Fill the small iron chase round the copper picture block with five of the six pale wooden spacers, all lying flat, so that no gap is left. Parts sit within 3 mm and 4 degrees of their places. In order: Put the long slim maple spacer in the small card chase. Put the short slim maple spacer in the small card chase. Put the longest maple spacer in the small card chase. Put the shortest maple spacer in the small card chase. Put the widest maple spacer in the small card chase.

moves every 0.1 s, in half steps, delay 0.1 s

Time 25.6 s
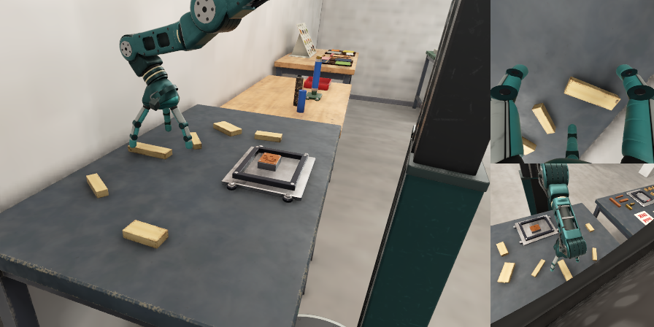C526 R443590461500600500410500544148t500416653i573542653m427542653e481507440

hold
R501502512500494502500t500505500i496498500m504498500
R504504532503484506500
R515502563505466507500t500504500i496498500m504498500
R531498593507446509500t500503501i495497502m505497502
R556498602507436505500t500513503i482490504m518490504
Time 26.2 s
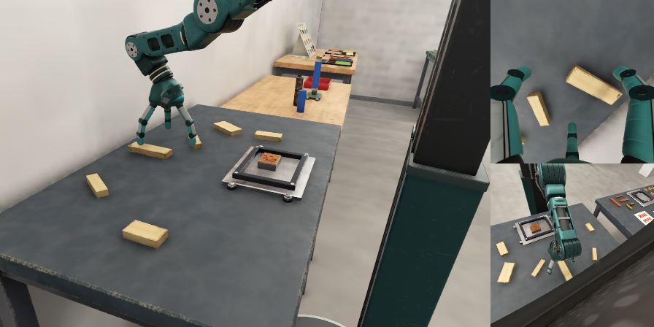C526 R446590474494600502403494522140t500422653i567539653m433539653e484509443

R579500594504434498500t500501501i498499501m502499501
R587504577501440494500t500508501i489493501m511493501
R580506561501450492500t500494498i509505497m491505497
R559508542501464492500
R537510520501478492500
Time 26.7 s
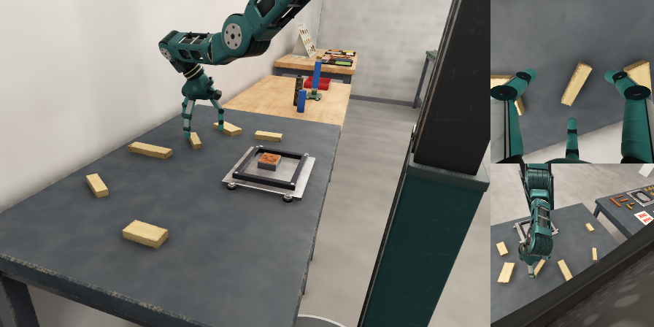C526 R466591493498600500404498471135t500423653i565538654m435538654e498521445

R519508508499490494500t500498499
hold
hold
hold
hold
R502520498t500504500i498499500m502499500
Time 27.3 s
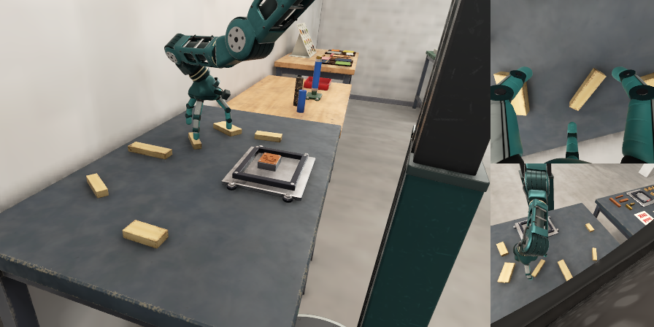C526 R468592494500600500405500469139t500423653i567539653m433539653e499521445

R502540498502500500500t500510500i493496500m507496500
R502540500t500512500i491495500m509495500
R500528502i491495500m509495500
R500514502t500505500i492496500m508496500
R500506500t500504500i501500500m503498500
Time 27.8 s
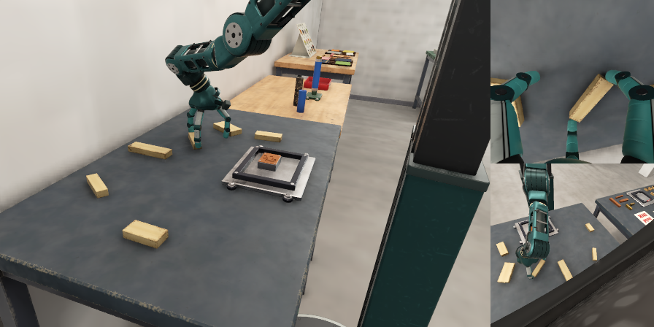C526 R468600494500600500405500469115t500436653i557533653m443533653e497519447

Rt500494500i498499500
Rt500498501i491495501m508495501
Rt500504502i484491501m515491501
Rt500511501i481489500m519489500
R500498500
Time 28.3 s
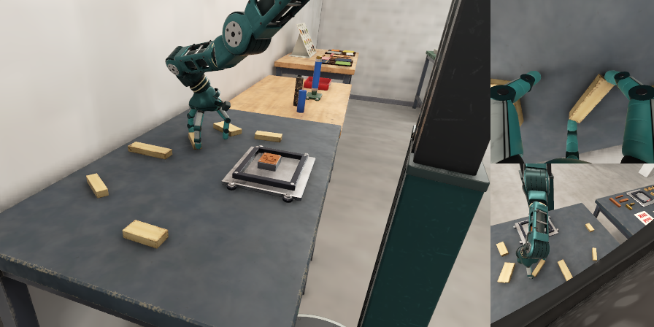C526 R468600494500600501405500469111t500439654i557533653m444532653e497519447

R500496500
R500492500t500501500
R500484498
R500472498
R500462500
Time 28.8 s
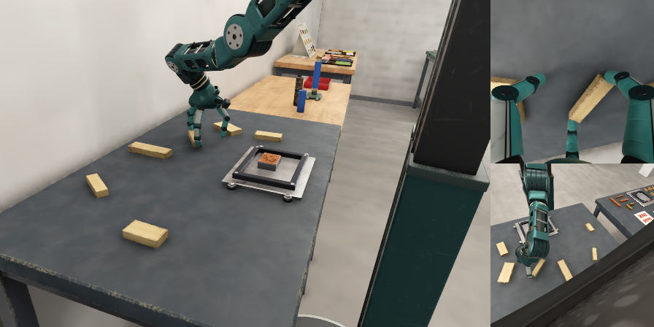C526 R468597493500600501405500469108t500443654i556533653m444532653e499521445

R500460500
R502466500
R500480500
R500492500
hold
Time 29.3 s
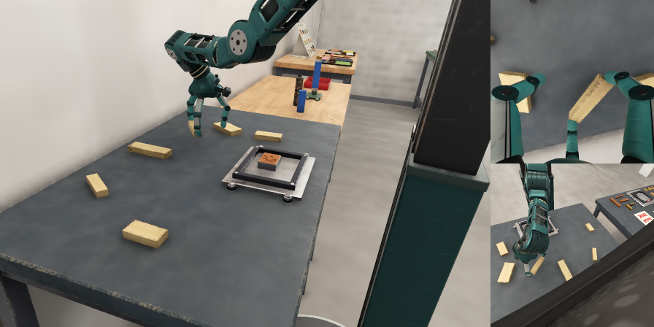C526 R468590494500600501405500469108t500443654i556533653m444532653e500522444

hold
B500500501
B499500508
B498500522
B496500538
B494500552
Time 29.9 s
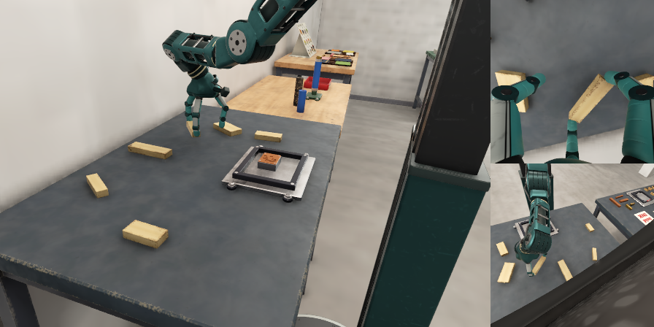C526 R465590490500600500406500465108t500443654i556533653m444532653e498522440

R498498496 B493500563
B492500570
B492499573
R500500500 B492499572
B493500566
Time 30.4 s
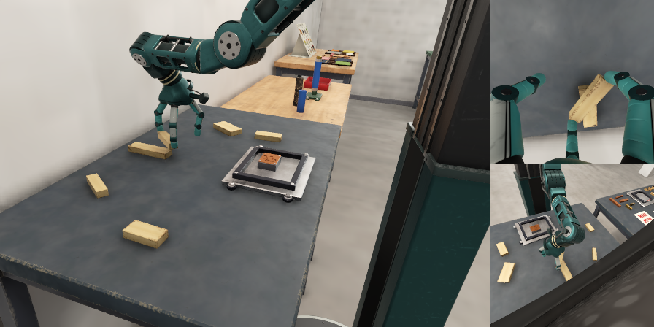C526 R449590462500600501418500443108t500443654i556533653m444532653e493522422

B494500557
B495500546
R500500502 B496500532
B498500516
R502500504
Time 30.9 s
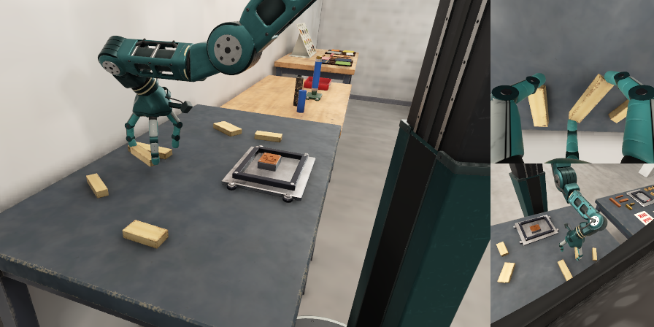C526 R442590441500600501429501430108t500443654i556533653m444532653e492522410

hold
hold
hold
R500500500
hold
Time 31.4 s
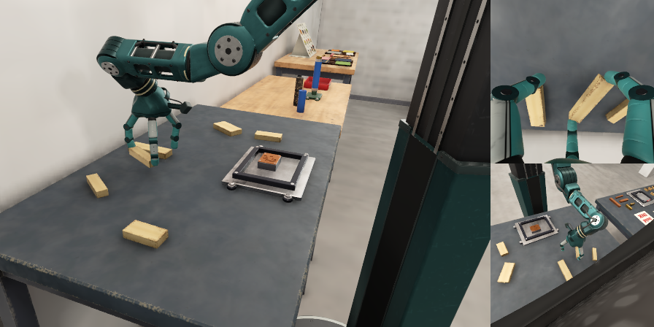C526 R442590441500600501429500430108t500443654i556533653m444532653e492522411

hold
R518498502500496500500m517490500
R541496505500492502500t500498500i488493501m512493501
R576494509500488502500t500494499i495497500m504498500
R602490510500482502500t500493499i499500500m500500499
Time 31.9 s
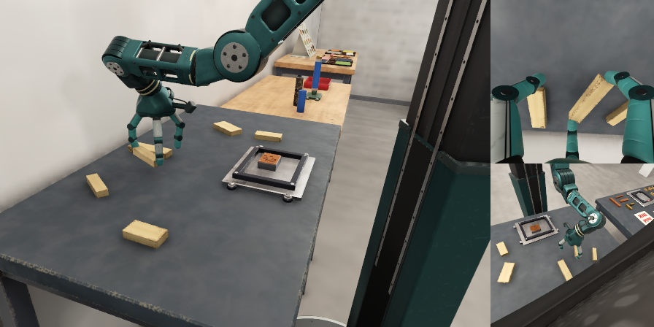C526 R447589442499600501431500427109t500442654i557533653m444532653e502530409

R618490511500480502500t500494499
R620492510500480500500t500497499
R620498510500480500500i498499500
R620502508500478500500m503498501
R620502506502480498500i497498500
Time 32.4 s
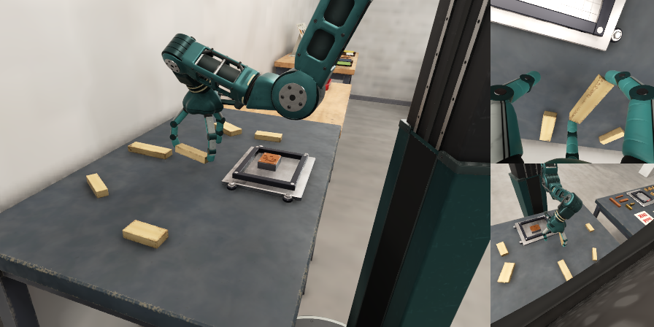C526 R478587445497600500446499416116t500435652i557533652m442533652e532543403

R619504504502480498500
R619506504502480498500m504498501
R617508503502480498500i497498500
R605508500502484498500
R587508500502486498500i496498500m505497500
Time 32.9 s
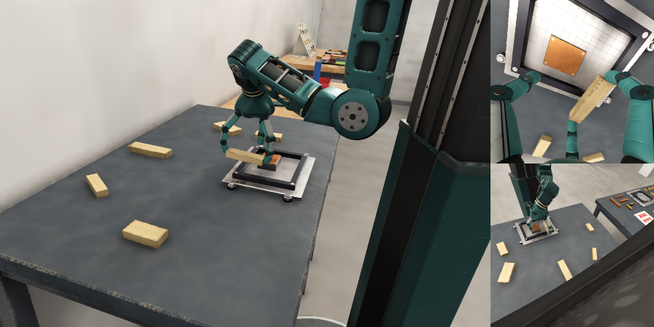C526 R510589446498600500462500407115t500435652i557533652m443533653e557544388

R560508499500490498500
R536510500500494498500
R516506500i495497501
hold
Ri494497501m505497501
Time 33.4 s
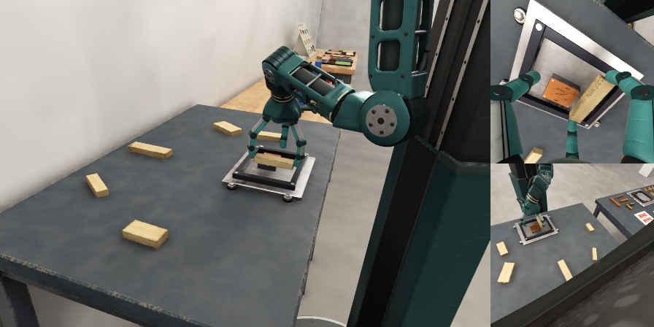C526 R521590446499600500468500405115t500435652i558533652m443533652e561543382

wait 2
Ri494496501
hold
Rm506497501
Ri493496501
hold
R500502500m507496500
R502508500
R504516502
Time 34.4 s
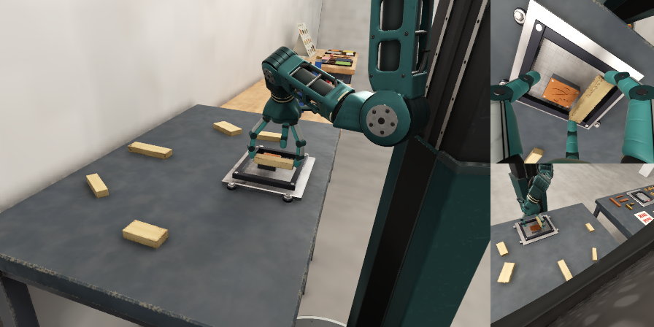C526 R521591446499600501468500405114t500435652i557533653m443533652e561543382

R502516502
R500514500m507496501
R500512500m508496501
R500510500i492496501
R502506502i492496500
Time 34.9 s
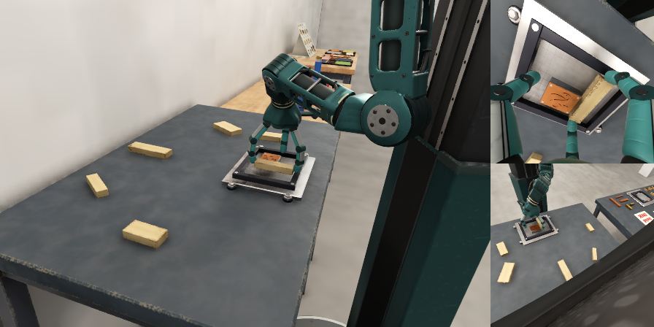C526 R522595447499600500468500405114t500435652i557533653m443533652e561543381

R502504502
Rm508495501
hold
R500500500500500500500i492495501
Rm509495501
hold
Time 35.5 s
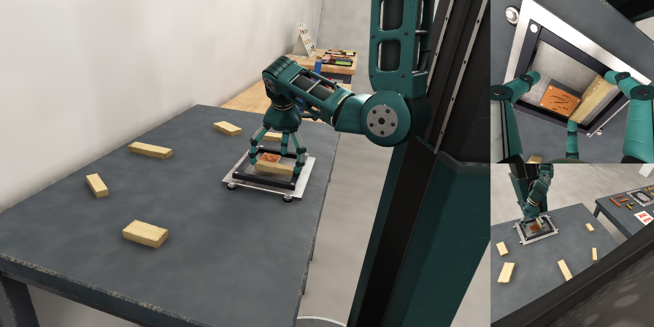C526 R522595447500600500468500405114t500435652i557533652m444533652e561543381

Ri491495501
Rt500497500i493496502m506496501
Rt500492500i499499502m501500501
R500502502t500491500i501501502m499501502
Ri503502501m498501501
Rt500498500i504502501m498501501
Ri504503500m497502500
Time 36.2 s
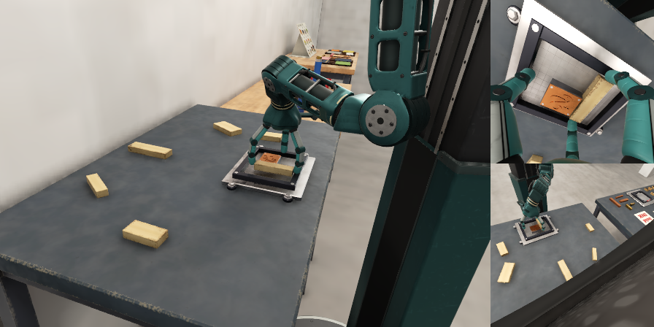C526 R522595447500600500468500405123t500426653i558533654m441534654e561543382

Ri505503500m496502499
Ri505503499
R502502498i505503499
R502498498i505503498
R500490500
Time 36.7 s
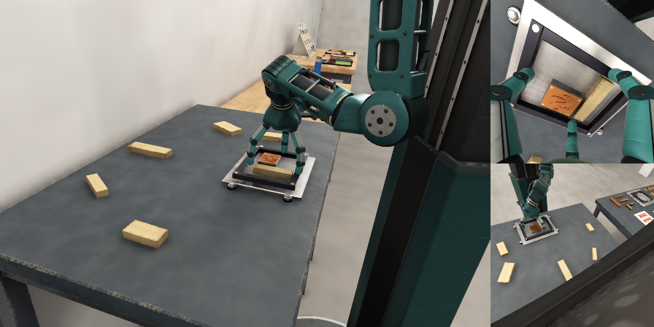C526 R522595447500600500468500405131t500426652i564537653m437537653e561543381

R500482500i500500499
R500476500
R500472500i498499500
R500474500
R500480500
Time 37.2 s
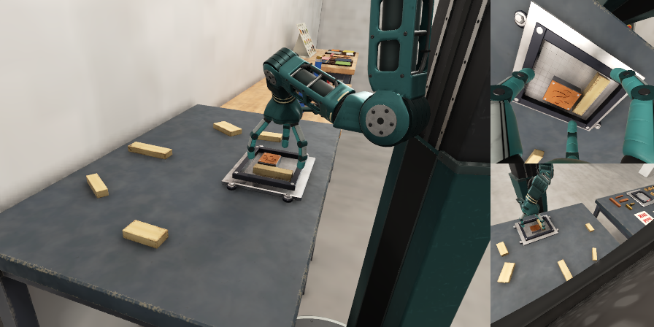C526 R522590447499600500468500405131t500426652i564537652m437537653e560543382

R500488500
hold
hold
R466502504513534505500
R434504506525564511500
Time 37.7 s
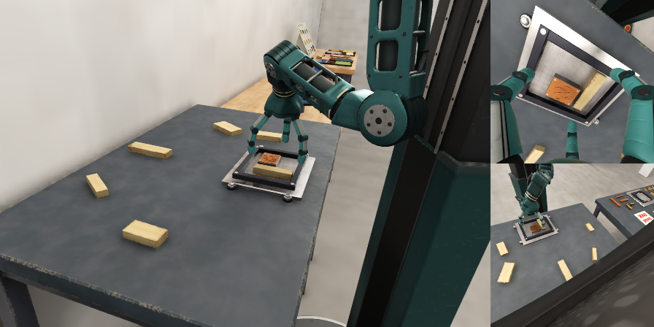C526 R522587447499600501466501406131t500426652i564537652m437537653e560543384

R432508508525564511500
R451514508519546510500
R472522505509526507500
R492526501
R500526498
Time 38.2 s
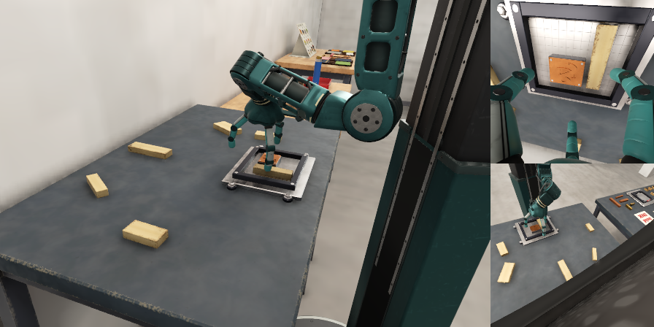C526 R508591449495598519430510430131t500426653i564537652m437537653e555545391

R502520498
R502512502
R502506504
R505502506
R507500507
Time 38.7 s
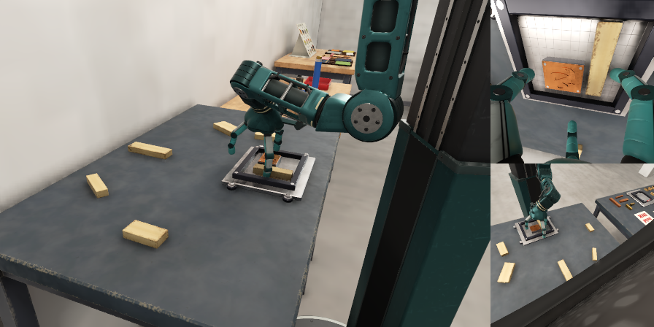C526 R509595449495598519430510430131t500426653i564537652m437537653e555544391

R509498509
R509500509502500500500
R507500507
R507500507
hold
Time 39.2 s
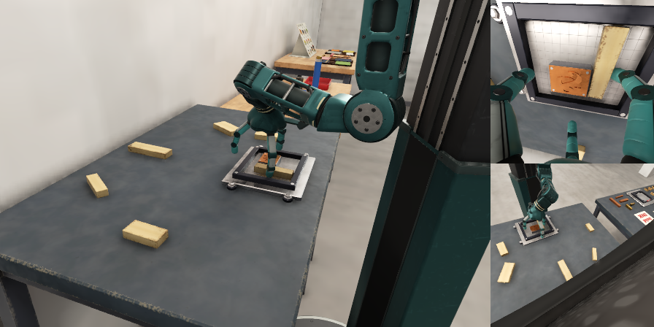C526 R511595451495598519430510430131t500426653i564537652m437537653e556544390

hold
R498498496
R497496492
R497486492
R497476494
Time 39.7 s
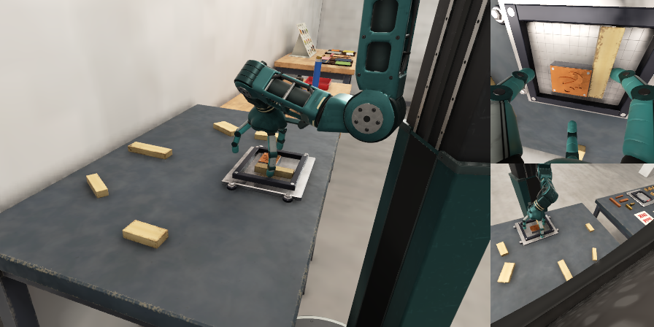C526 R511594451495598520430511430131t500426653i564537652m437537653e556544390

R498470498
R500468500
R500478500
hold
hold
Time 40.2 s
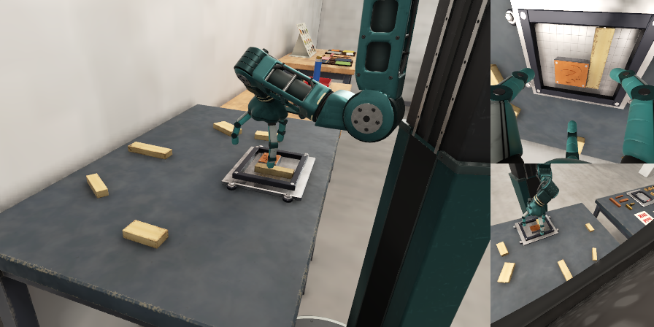C526 R511588450495598520430511430131t500426653i564537652m437537653e555544390

hold
R481498494498496500500t500501500i498499501
R458496485496490500500t500508501i488493502m510494501
R424496472494480501500t500502500i498499500m501500500
R399496463492474501500t500505501i493496501m506496501
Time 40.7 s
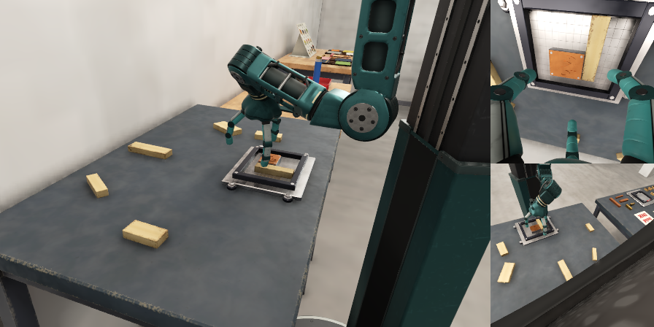C526 R502587447493598517435509424119t500431653i557533654m442534654e552545393

R385494459490470501500t500515500i482490500m518490500
R384494457490470501500t500499500i499500500m501500500
R384496457490470503500t500494499i509505499m492504499
R384498457490470503500m488507498
R384500457490470503500
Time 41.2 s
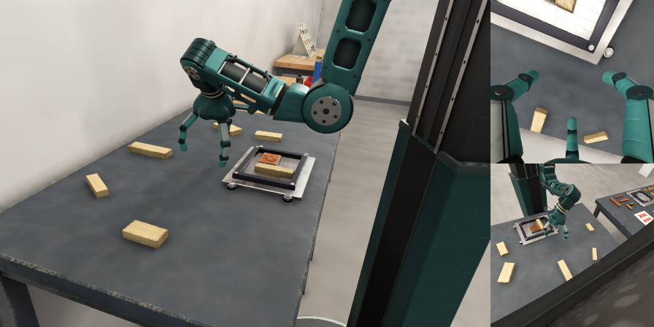C526 R472586435490599507458502409121t500431653i559534653m441534653e533543399

R385502459491470505500m498501499
R385504459491470507500
R384506457491470507500
R384506457493470507500
R385508459493470509500
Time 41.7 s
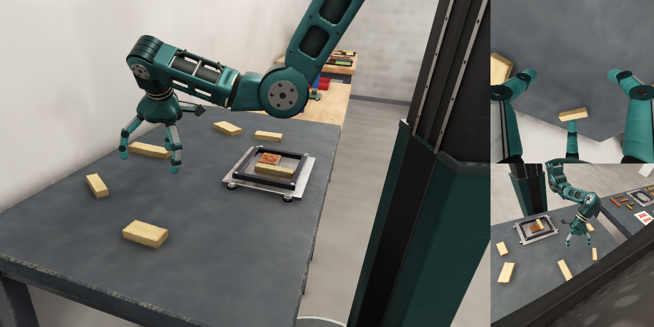C526 R441587423486599496485493401124t500430653i561535653m439535652e511537400

R385508459493472511500
R387510461493472511500
R399508463495474509500
R416508471497480508500
R441508481497486506500
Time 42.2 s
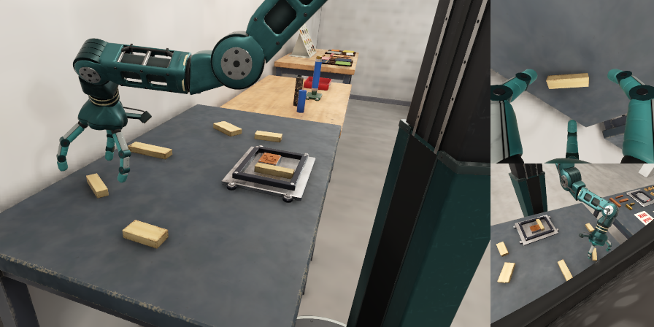C526 R413590413481597486509488401124t500430653i561535653m439535652e491523399

R467508490498492504500
R485504496
hold
R500500502500500502500
hold
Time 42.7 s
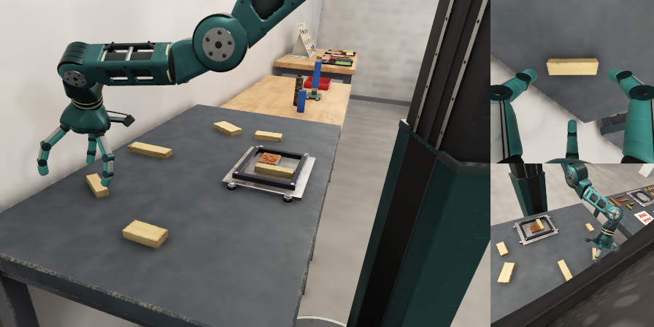C526 R408591411480597485513488402124t500430653i561535653m439535652e487519399

hold
hold
R502520500t500507500i496498500m505497500
R502538500498498500500t500512500i492495500m510494500
R500538498t500511500i491495500m511494500
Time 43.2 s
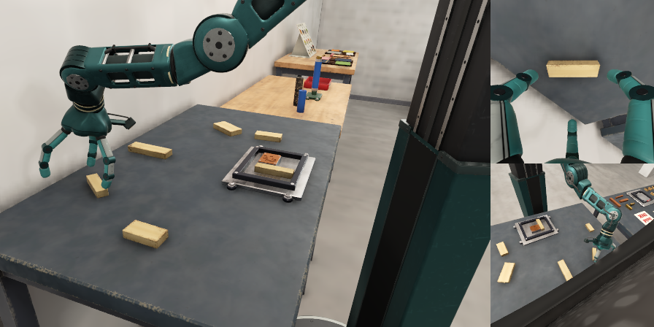C526 R409595411480597484514487402113t500437653i557533653m444532652e486518399

R498526500t500507500i491495500m509495500
R500514500i497498500
R500506500t500494500
Rt500499501i491495500m508495500
Rt500506500i484491499m514492499
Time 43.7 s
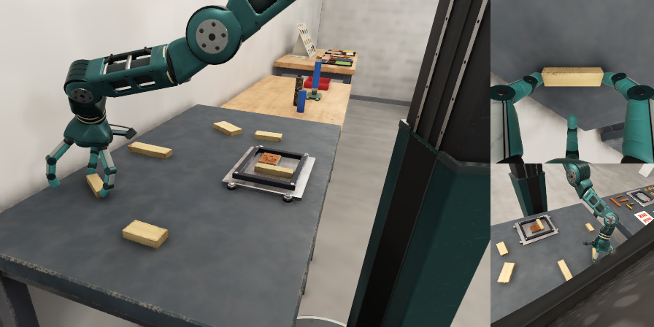C526 R409599411480597484514487402099t500438653i550529653m454527652e484516399

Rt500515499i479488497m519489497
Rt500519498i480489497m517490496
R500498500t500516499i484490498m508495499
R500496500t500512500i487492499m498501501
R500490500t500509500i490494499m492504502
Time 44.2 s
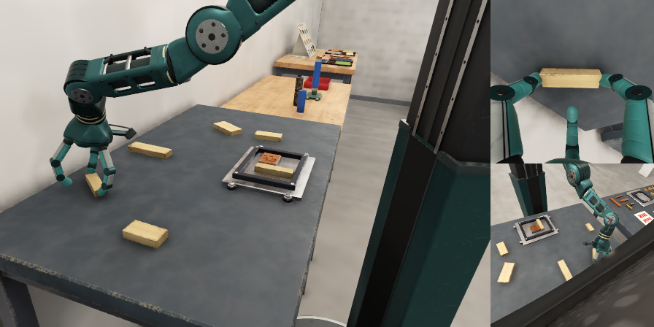C526 R408598411480597484514487402082t500440652i548528653m472516650e484516399

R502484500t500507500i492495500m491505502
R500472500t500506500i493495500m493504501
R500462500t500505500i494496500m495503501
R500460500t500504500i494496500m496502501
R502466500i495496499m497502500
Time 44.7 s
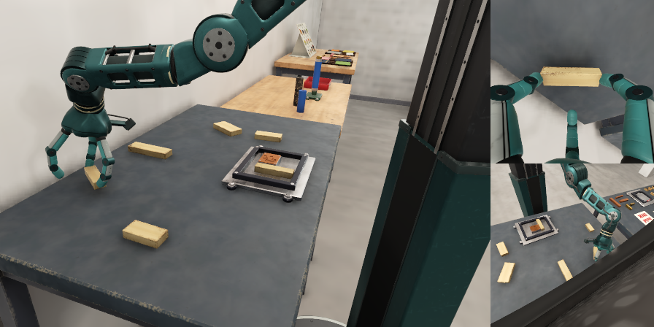C526 R408591411480597484514487402088t500442652i547527653m462522652e487520399

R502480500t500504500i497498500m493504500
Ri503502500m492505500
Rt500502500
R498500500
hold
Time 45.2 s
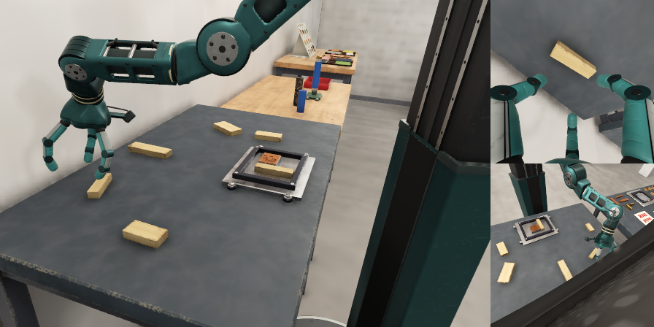C526 R409588411480597484514487402091t500446652i546527652m454527652e488520399

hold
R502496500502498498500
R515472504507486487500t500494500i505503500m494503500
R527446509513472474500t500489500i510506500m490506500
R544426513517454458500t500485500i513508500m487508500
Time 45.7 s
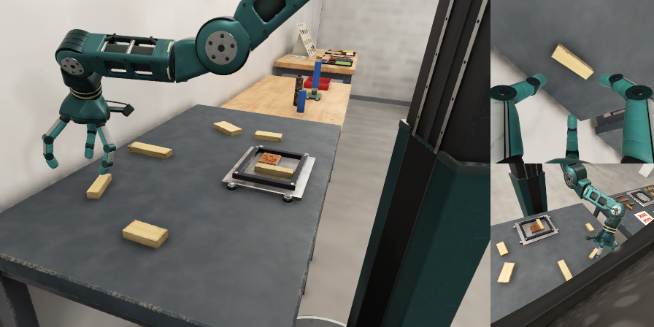C526 R412582412490599487523490403103t500440653i551530653m449530653e487520399

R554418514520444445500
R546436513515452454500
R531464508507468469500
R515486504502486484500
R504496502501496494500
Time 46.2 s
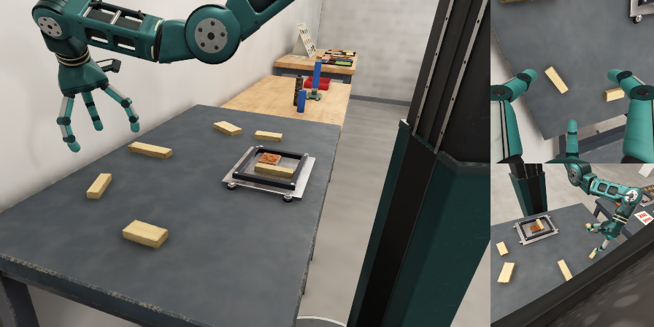C526 R422569415525597501551487415124t500430653i561535653m440535653e483515398

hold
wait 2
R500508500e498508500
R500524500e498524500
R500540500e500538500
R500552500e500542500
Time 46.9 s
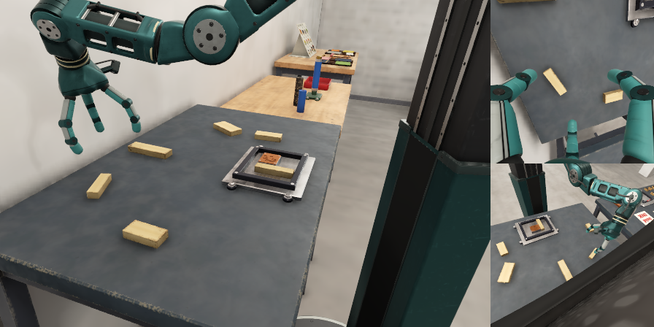C526 R423572415525597501551487415124t500430653i561535653m439535653e483519397

R500550500e500540500
R500542500e500538500
R500536500e498538500
R500536500e498540500
R500540500e500542500
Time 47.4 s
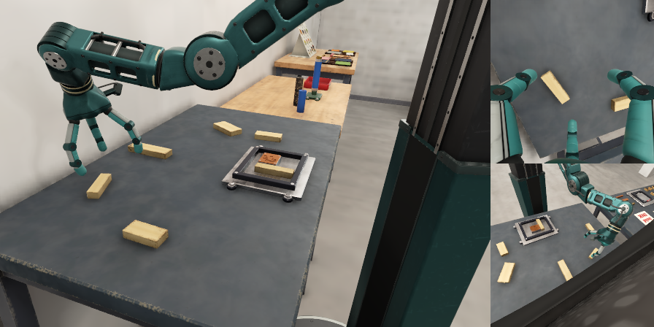C526 R422585415525597501551487415124t500430653i561535653m439535653e483530397

R500538500e500542500
R500526500e498538500
hold
hold
hold
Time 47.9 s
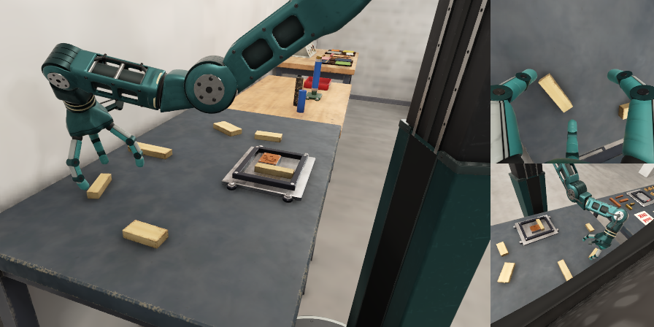C526 R422591415525597501551487415124t500430653i561535653m439535653e483537397

hold
hold
R500522500500500498500t500506500i496498500m504498500
R500540500t500511500i492495500m509495500
R502540500t500512500i490494500m510494500
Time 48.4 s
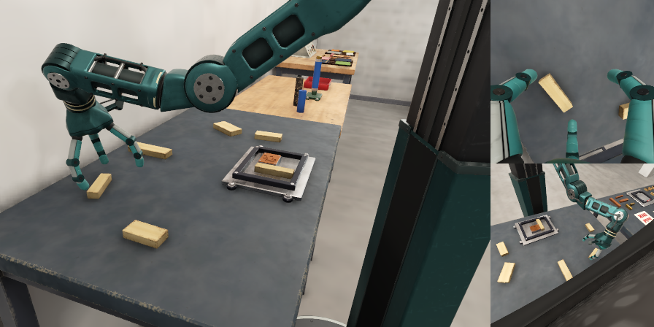C526 R423594415526596501551487415119t500433653i559534653m441534652e482536397

R500530500i490494500m510494500
R500516500t500504500i496498500m504498500
R500506500t500492500m501500500
Rt500498500i494497500m507496500
Rt500506500i487493499m514492499
